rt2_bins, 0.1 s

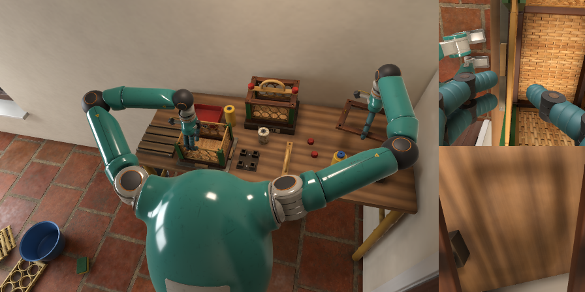R 502 -552 144, 0 -1 -100, 93 -36 0, 126, tips 0 -87 138, 12 87 138, -12 87 138. L 362 120 159, -5 1 -100, 99 -14 -5, 26, tips 0 22 145, 12 -21 147, -12 -21 146. Base. Camera -303 -187 1106, 56 18 -81, 13 -98 -13

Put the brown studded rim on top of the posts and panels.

0 124 144 138 127 128 130 0 128 128 128 128 128 128 128 128 128 133 142 137 127 127 128 201 128 128 128 128 128 128 128 128 128 128 128 128
